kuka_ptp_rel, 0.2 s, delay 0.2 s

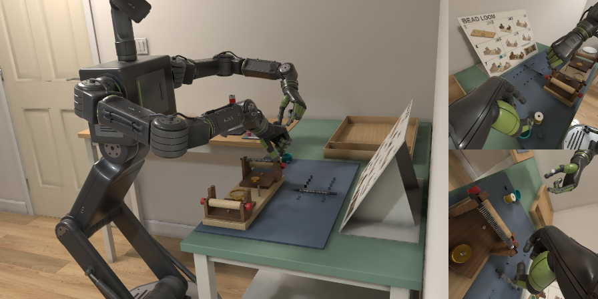R joints 77 20 -88 97 61 -47 -17, 497 83 109, 46 1 -89, -3 100 0, 11, tips 18 28 106, 18 65 108, 7 44 74, -10 40 66, -22 39 60. L joints 68 80 -75 92 133 -60 -21, 432 330 161, -29 -51 -81, -87 49 -1, 16, tips 15 -25 124, 15 -69 126, 6 -44 74, -10 -40 66, -22 -39 59. Torso joints 407. Base. Camera 927 -1214 608, -41 85 -31, 91 41 -9

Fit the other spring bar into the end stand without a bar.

R: PTP_REL {A1 -1.61, A2 -2.64, A3 0.68, A4 -10.13, A5 5.33, A6 2.98, A7 -10.66}
R: GRIP(11.1)
L: GRIP(16.1)
